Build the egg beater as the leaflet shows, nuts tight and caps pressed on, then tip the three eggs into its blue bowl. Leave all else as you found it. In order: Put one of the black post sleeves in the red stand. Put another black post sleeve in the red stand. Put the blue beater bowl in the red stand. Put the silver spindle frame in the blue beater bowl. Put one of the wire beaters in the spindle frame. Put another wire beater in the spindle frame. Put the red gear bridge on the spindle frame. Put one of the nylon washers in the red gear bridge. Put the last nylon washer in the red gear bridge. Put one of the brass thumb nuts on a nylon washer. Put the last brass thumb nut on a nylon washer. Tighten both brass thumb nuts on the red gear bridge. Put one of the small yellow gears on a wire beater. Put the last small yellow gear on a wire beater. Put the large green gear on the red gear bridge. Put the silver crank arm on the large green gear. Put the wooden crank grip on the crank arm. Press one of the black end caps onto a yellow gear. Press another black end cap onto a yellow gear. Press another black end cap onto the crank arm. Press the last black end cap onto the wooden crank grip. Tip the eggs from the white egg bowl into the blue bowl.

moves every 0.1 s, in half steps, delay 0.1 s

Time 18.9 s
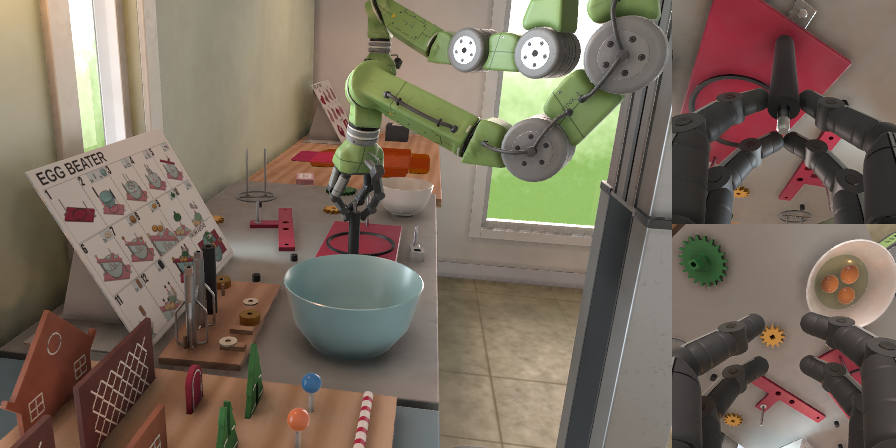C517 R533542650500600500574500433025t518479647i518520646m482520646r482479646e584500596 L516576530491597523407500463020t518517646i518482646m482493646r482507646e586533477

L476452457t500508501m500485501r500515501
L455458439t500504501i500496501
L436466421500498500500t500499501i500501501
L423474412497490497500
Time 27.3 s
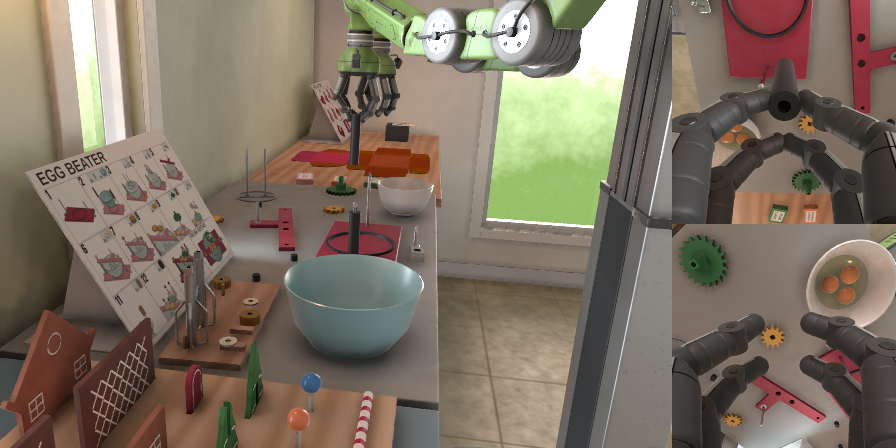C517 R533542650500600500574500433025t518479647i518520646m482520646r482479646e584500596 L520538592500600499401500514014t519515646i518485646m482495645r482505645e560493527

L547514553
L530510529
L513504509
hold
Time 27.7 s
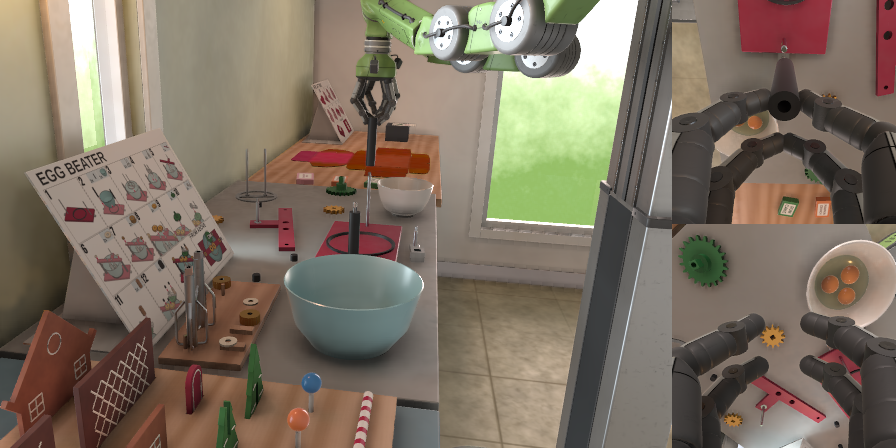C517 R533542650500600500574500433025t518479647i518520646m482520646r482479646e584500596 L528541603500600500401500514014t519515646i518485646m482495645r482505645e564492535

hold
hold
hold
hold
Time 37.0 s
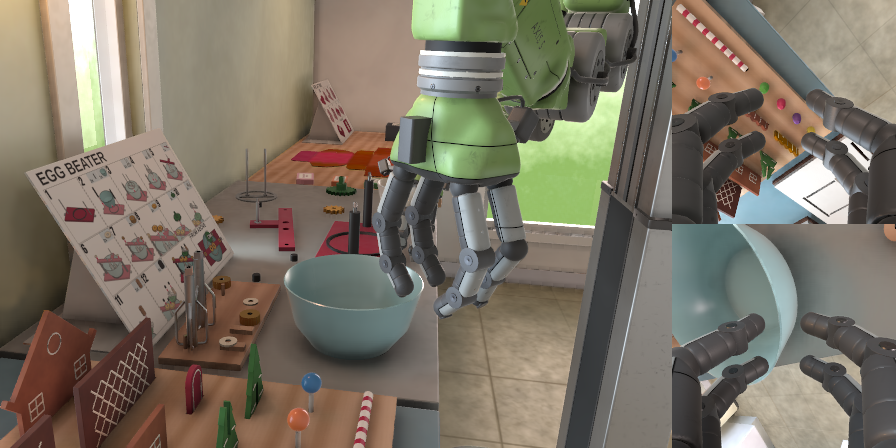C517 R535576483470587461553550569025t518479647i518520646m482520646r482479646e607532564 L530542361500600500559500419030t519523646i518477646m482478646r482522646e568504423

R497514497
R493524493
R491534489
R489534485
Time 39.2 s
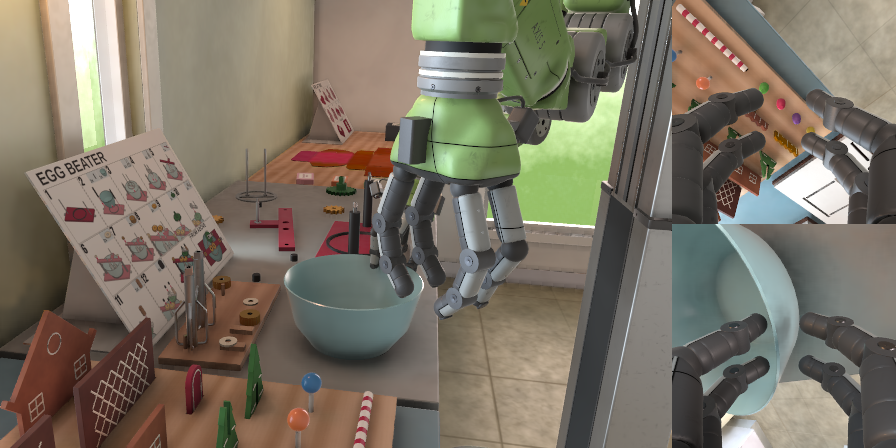C517 R531586479470587461553550569021t518482647i518518646m482518646r482481646e604533560 L530542361500600500559500419030t519523646i518477646m482478646r482522646e568504423

Rt500505500i500496500m500496500r500504500
Rt500505500i500496500m500496500r500504500
Rt500505500i500496500m500496500r500504500
Rt500505500i500496500m500496500r500504500
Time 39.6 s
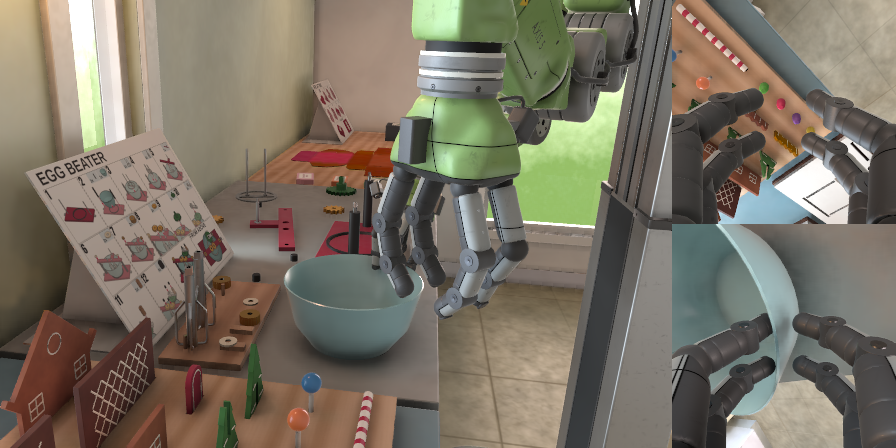C517 R532586479470587461553550569010t518488647i518514646m482514646r482486646e604533560 L530542361500600500559500419030t519523646i518477646m482478646r482522646e568504423

Rt500499500i500496500m500496500r500504500
Ri500496500m500496500r500504500
Ri500495500m500495500r500505500
Ri500495500m500495500r500499500
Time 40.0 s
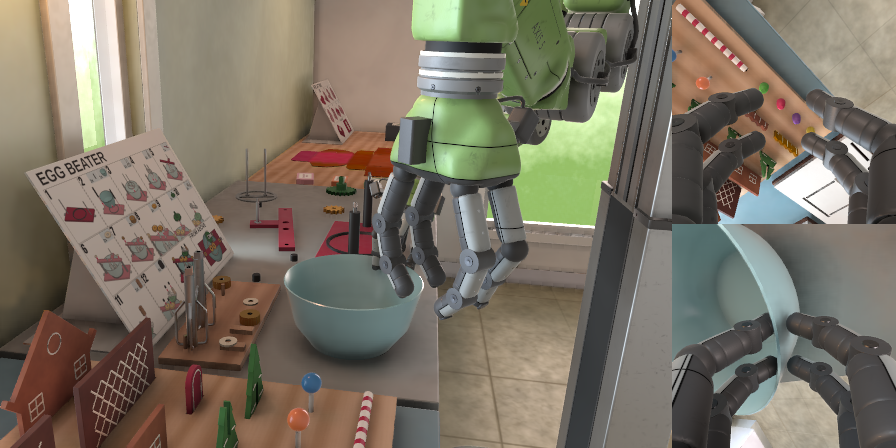C517 R531586479470587461553550569005t518489647i518509646m482509646r482489647e604533560 L530542361500600500559500419030t519523646i518477646m482478646r482522646e568504423

Rt500506498i500493497m500493497r500508497
Rt500518492i500479488m500479488r500524487
Rt500527485i500467476m500467476r500538475
Rt500528482i500464472m500465472r500540471
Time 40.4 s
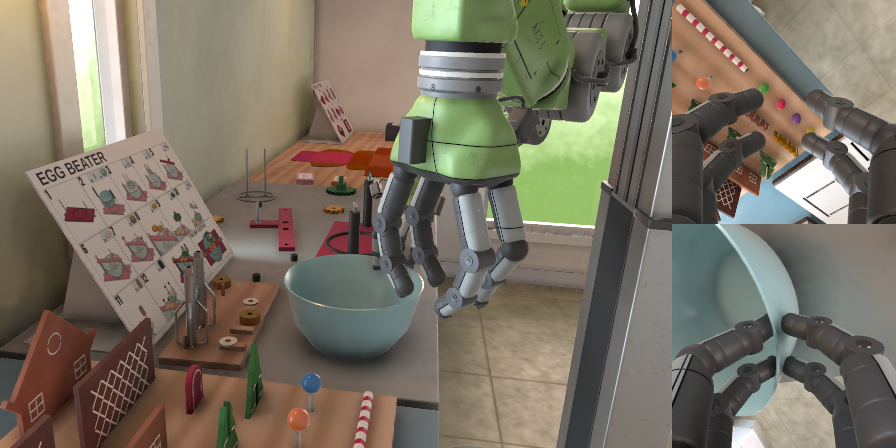C517 R532586479470587461553550569000t518491646i518505645m482504645r482491646e604533560 L530542361500600500559500419030t519523646i518477646m482478646r482522646e568504423

R501494501t500527483m500465473r500539472
R501480501i500465473m500466474
R501462501i500465474
R503446503499504501500
R503434508497512503500
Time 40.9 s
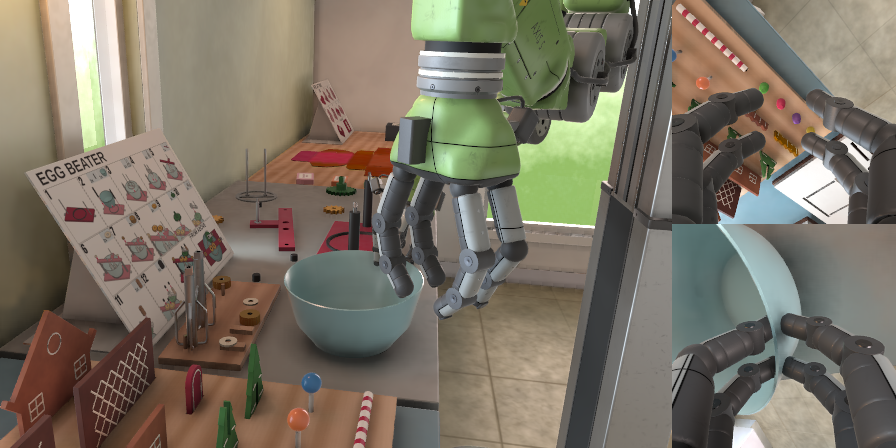C517 R532583479470587461553549569000t518491646i518505645m482504645r482491646e603533560 L530542361500600500559500419030t519523646i518477646m482478646r482522646e568504423

R501416525497532506500
R500404543499552507500
R499396558499572510500
R497396570501586511500
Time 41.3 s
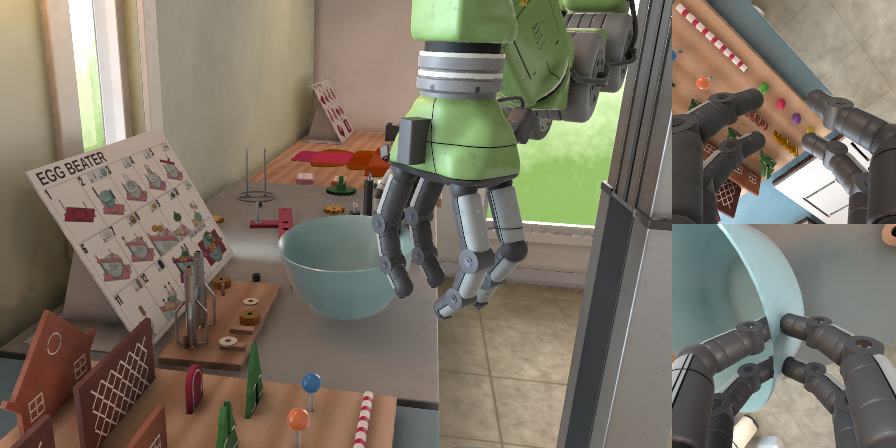C517 R531567484461587469565550557000t518491646i518505645m482504645r482491646e605531561 L530542361500600500559500419030t519523646i518477646m482478646r482522646e568504423

R496406582501596511500
R494416591499602513500
R494434599499604513500
R495454608499604510500
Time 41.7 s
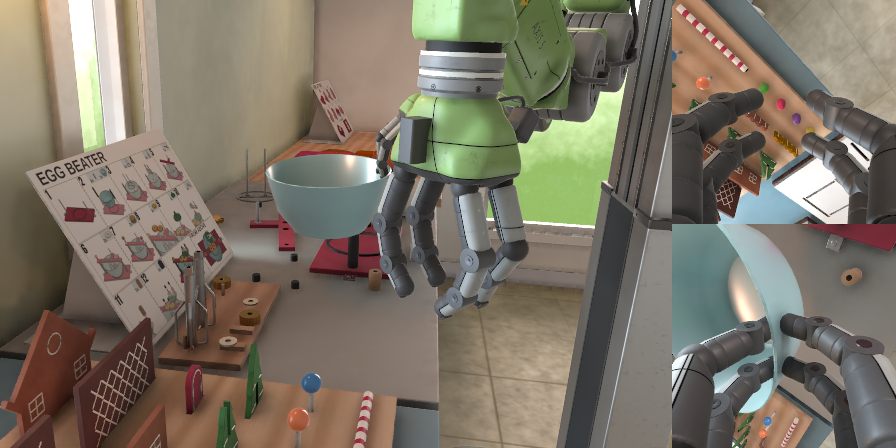C517 R530549502445584501584555507000t518491646i518505645m482504645r482491646e605526559 L530542361500600500559500419030t519523646i518477646m482478646r482522646e568504423

R498486611500602508500
R502520603500598508500t501527482i500466475m500466475r500539471
R505560585500592508500
R508590566499584507500
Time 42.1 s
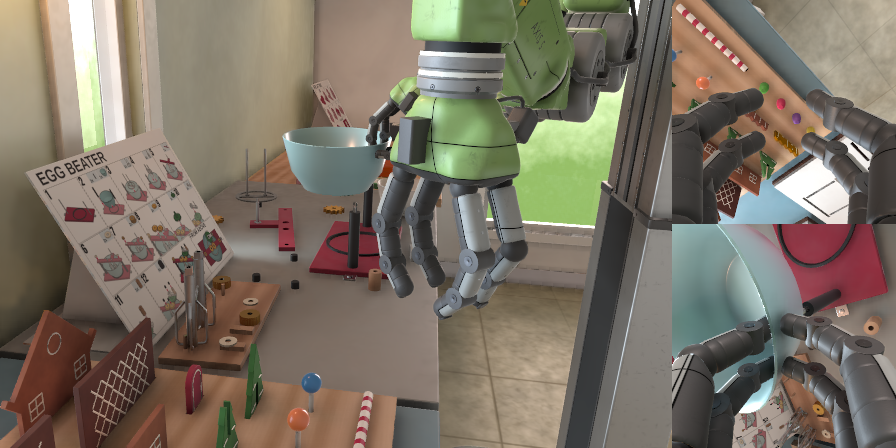C517 R529546524456582537565558451000t518491646i518505645m482504645r482491646e602521557 L530542361500600500559500419030t519523646i518477646m482478646r482522646e568504423

R511608545500566506500
R511608526502546504500
R508588512503524503500
R505562507501508501500
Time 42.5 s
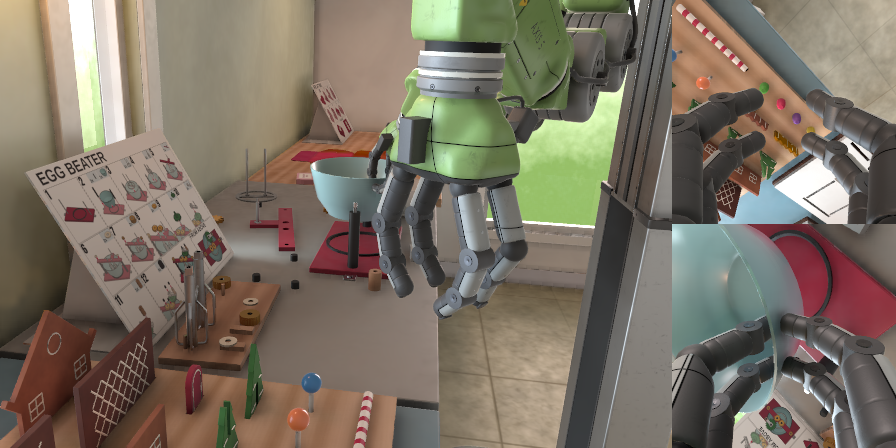C517 R531567535477581554533558426000t518491646i518505645m482504645r482491646e599527556 L530542361500600500559500419030t519523646i518477646m482478646r482522646e568504423

R504532504
hold
hold
hold
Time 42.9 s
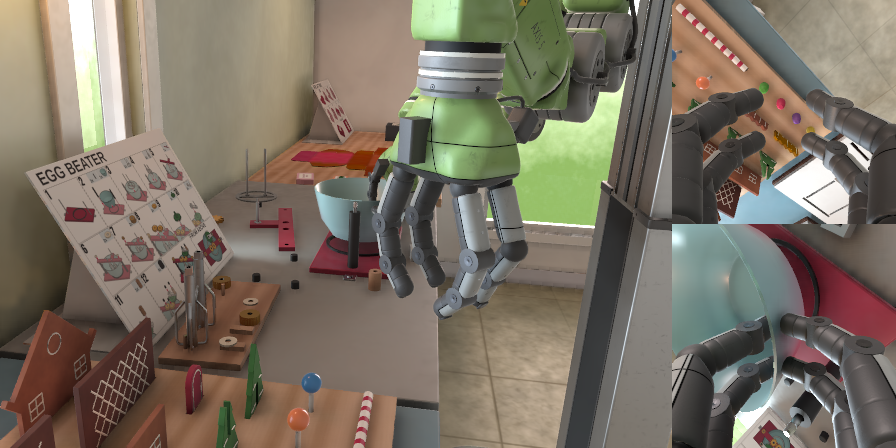C517 R532576535479581554530558425000t518491646i518505645m482504645r482491646e599531556 L530542361500600500559500419030t519523646i518477646m482478646r482522646e568504423

R501508501
R500518503503500500500m500467476r500540470
R500522503
R501520501503500500500
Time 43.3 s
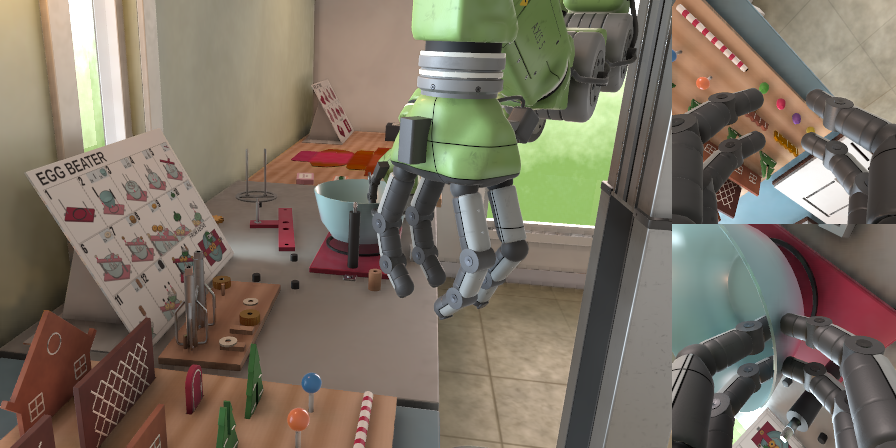C517 R532578535479581554530558425000t518491646i518505645m482504645r482491646e599532556 L530542361500600500559500419030t519523646i518477646m482478646r482522646e568504423

R503516500
R504512501
R503510503
R501506501
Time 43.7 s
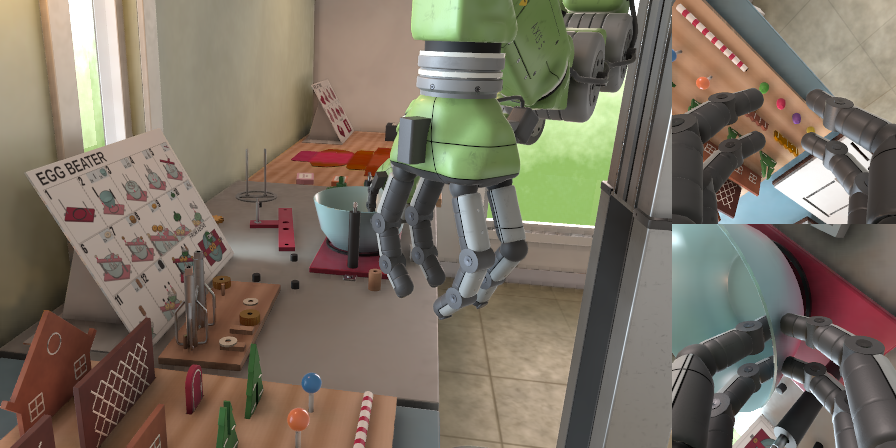C517 R532582535480581555531558425000t518491646i518505645m482504645r482491646e599533556 L530542361500600500559500419030t519523646i518477646m482478646r482522646e568504423

R501502501
hold
hold
R503500503501500501500t500522487i500473483m500474484r500532479
R503502503t500508497i500490496m500490496r500512495
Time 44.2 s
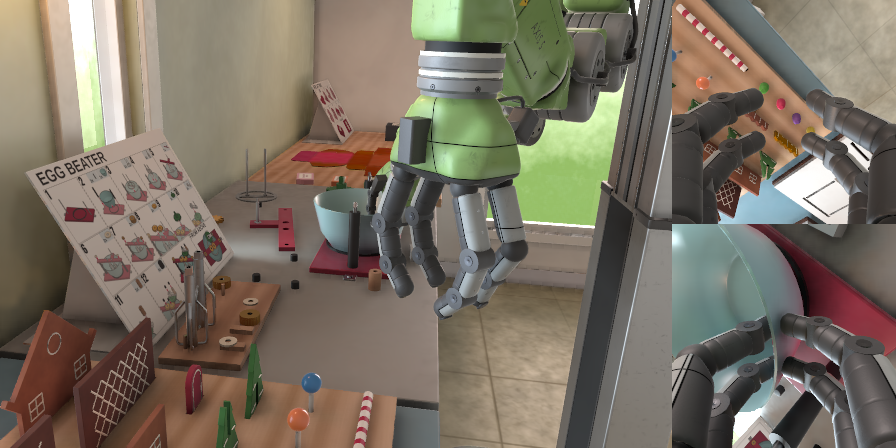C517 R531583535480581554531558425000t518491646i518505645m482504645r482491646e599533556 L530542361500600500559500419030t519523646i518477646m482478646r482522646e568504423

Rt500499500i500501500m500501500r500499500
Rt500499500r500499500
Rt500499499i500502500m500502500r500499499
R503498500t500499499i500503500m500503500r500499499
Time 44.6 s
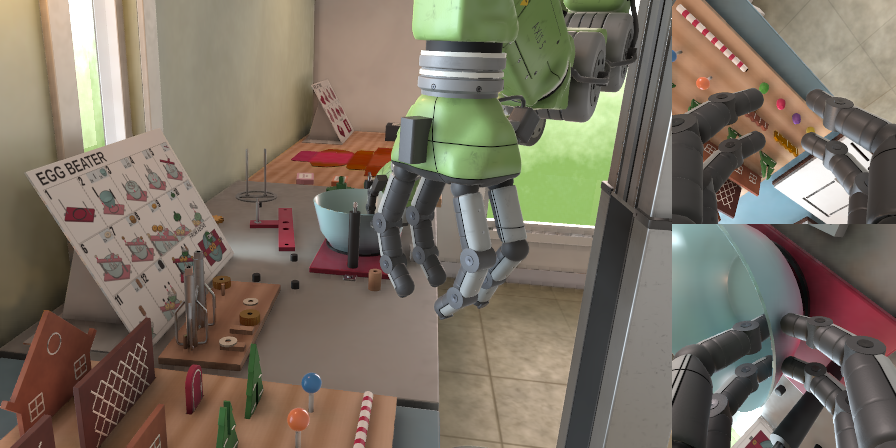C517 R531583536479581555530559425002t518488647i518506645m482505645r482488647e599533556 L530542361500600500559500419030t519523646i518477646m482478646r482522646e568504423

R507486490t500496499i500508500m500508500r500496499
R509470484t500491500i500512501m500512501r500492500
R506462487497500500500t500490500m500511501r500491499
R499458499494502497500t500494500i500507501m500508501
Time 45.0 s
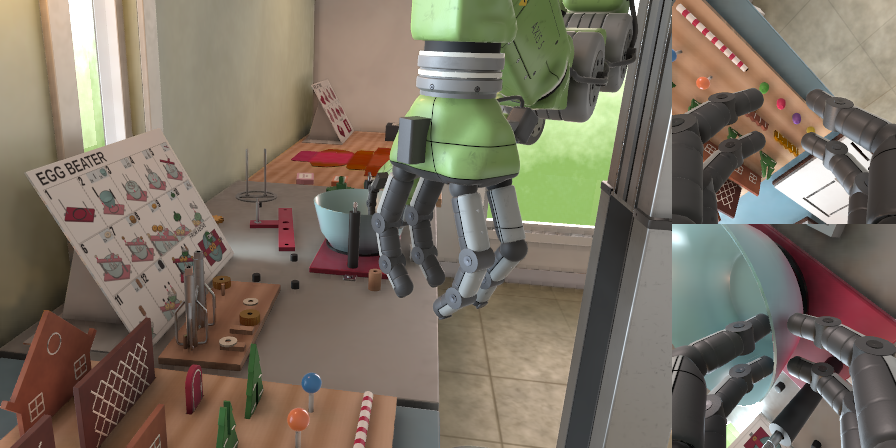C517 R532580534479581555531559425014t518483646i518513645m482512645r482483647e599532555 L530542361500600500559500419030t519523646i518477646m482478646r482522646e568504423

R477450525487504496500t501500500m500504501r500499500
R455442551479506497500
R430440566468510493500t500502500
R410446570463512491500
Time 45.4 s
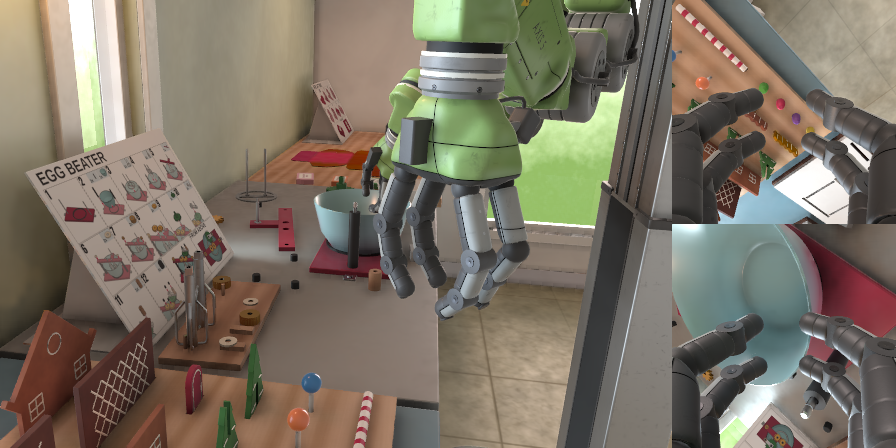C517 R528571537482586548530551419025t519479646i518519646m482520646r482479646e597530557 L530542361500600500559500419030t519523646i518477646m482478646r482522646e568504423

R395458567460514491500r500501500
R389474561460514491500
R387484560463514491500
R393490557465512491500
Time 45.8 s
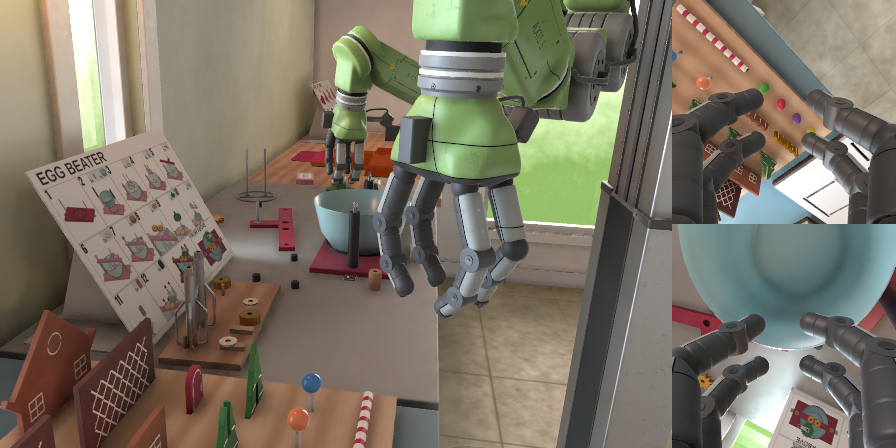C517 R507562550492597522524524406024t518479646i518519646m482520647r482480646e582525559 L530542361500600500559500419030t519523646i518477646m482478646r482522646e568504423

R415494547476508494500
R444496533484504497500
R474498517493502499500
hold
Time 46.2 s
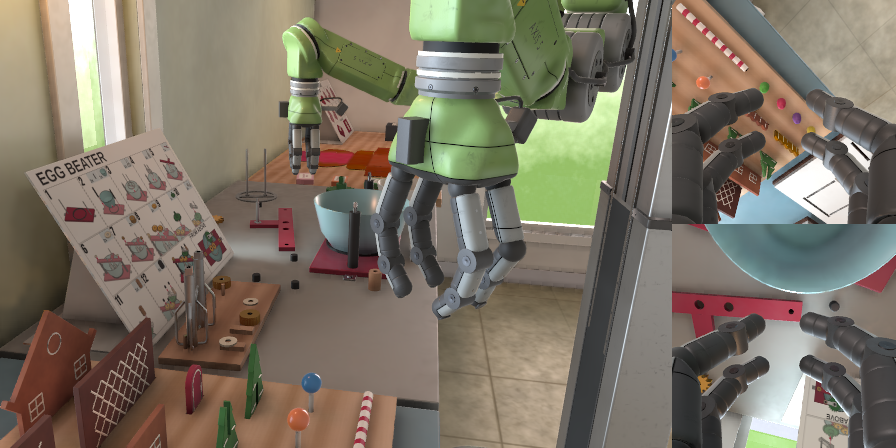C517 R488561559499600504519504402024t518479646i518519646m482520647r482480646e564519564 L529542361500600500559500419030t519523646i518477646m482478646r482522646e569504423

hold
hold
hold
hold
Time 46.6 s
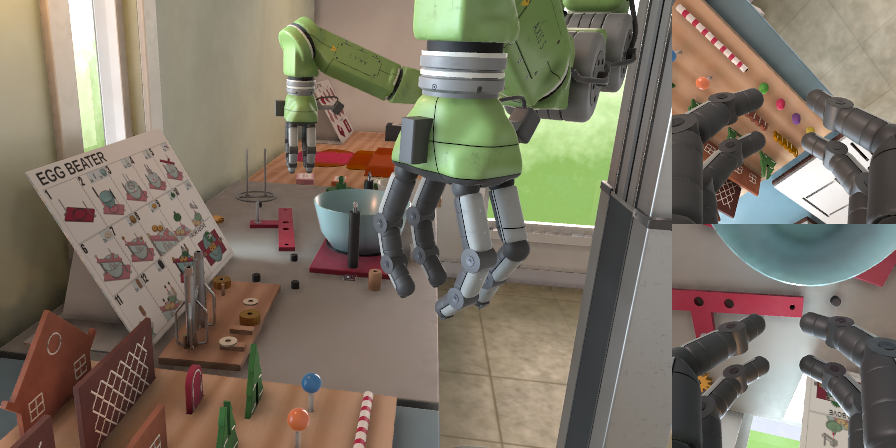C517 R488561560499600503518503402024t518479646i518519646m482520647r482480646e563518564 L530542361500600500559500419030t519523646i518477646m482478646r482522646e569504423

R500500503
hold
hold
hold
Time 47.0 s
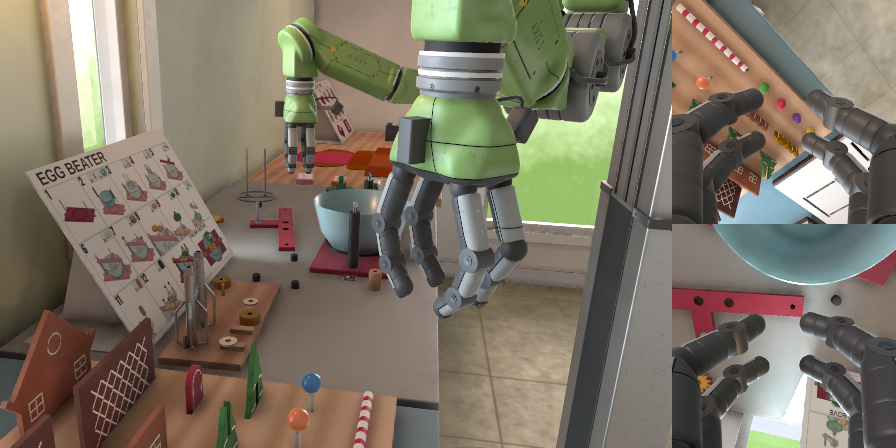C517 R487561560499600503518503402024t518479646i518519646m482520647r482480646e562518564 L530542361500600500559500419030t519523646i518477646m482478646r482522646e568504423

B501498500
B504491500
B509481500
R500502508 B513471500
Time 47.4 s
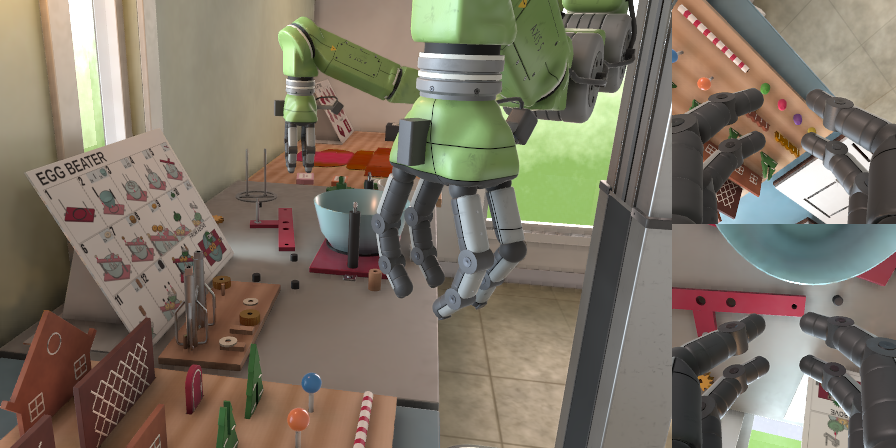C517 R487561561499600504518504402024t518479646i518519646m482520647r482480646e562519566 L529542362500600501559500419030t519523646i518477646m482478646r482522646e568504425

B518462499
B521454499
B525447499
B526442499
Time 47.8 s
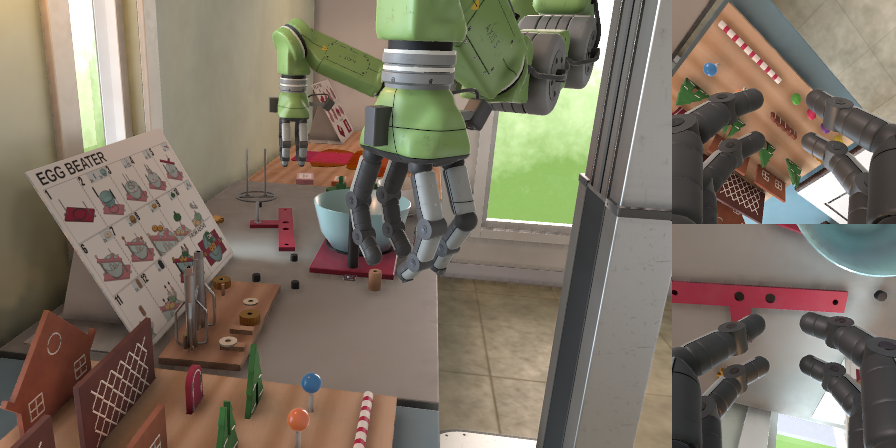C517 R481561580499600503518503402024t518479646i518519646m482520647r482480646e557519582 L523542381500600500559500419030t519523646i518477646m482478646r482522646e563504441

B528439499
B529437499
B530437499
B529438498
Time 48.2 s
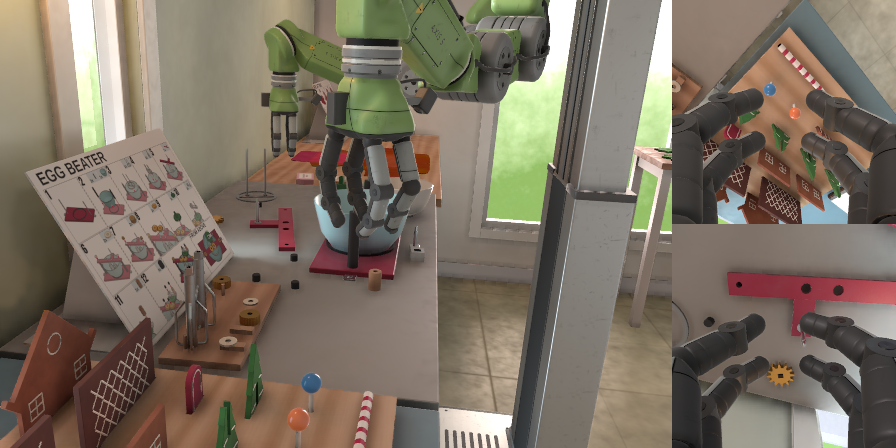C517 R473561608499600503518504402024t518479646i518519646m482520647r482480646e550519608 L515542408500600500558500419030t519523646i518477646m482478646r482522646e555504467

B527441498
B525445499
B522452499
B519459499
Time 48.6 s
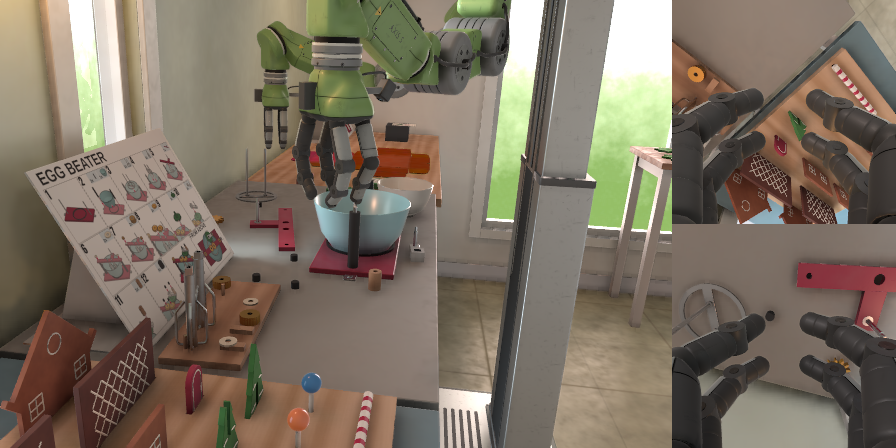C517 R466562634499600503518503402024t518479646i518519646m482520647r482480646e542519634 L507542435500600500558500419030t519523646i518477646m482478646r482522646e547504493

B515468499
B510477500
B506487500
hold
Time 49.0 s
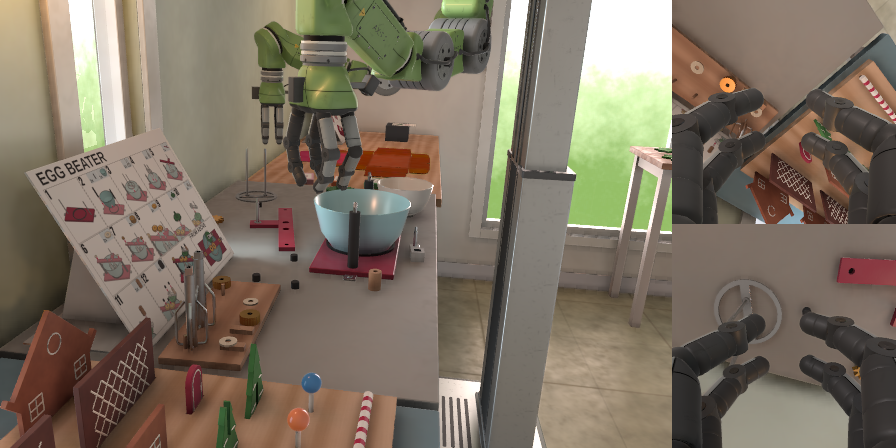C517 R462562648499600503517503402024t518479646i518519646m482520647r482480646e538519650 L503541449500600500558500419030t519523646i518477646m482478646r482522646e542504509

hold
hold
hold
hold
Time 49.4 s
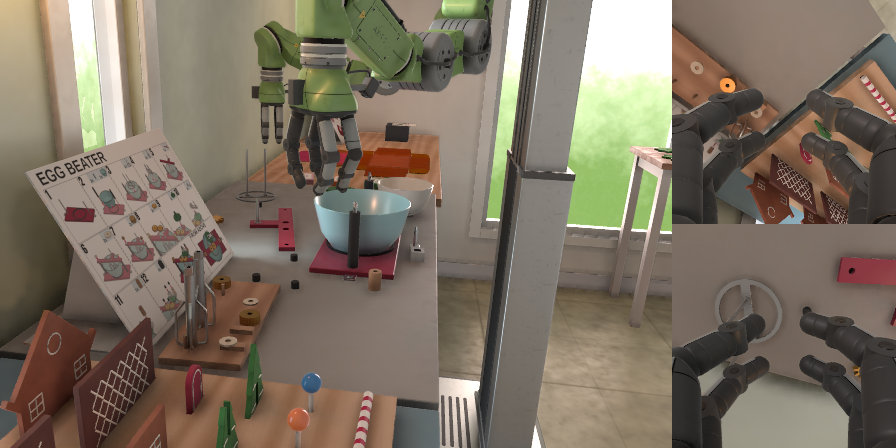C517 R462561647499600504517504402024t518479646i518519646m482520647r482480646e537519651 L503542447500600500558500419030t519523646i518477646m482478646r482522646e542504510

hold
hold
hold
hold
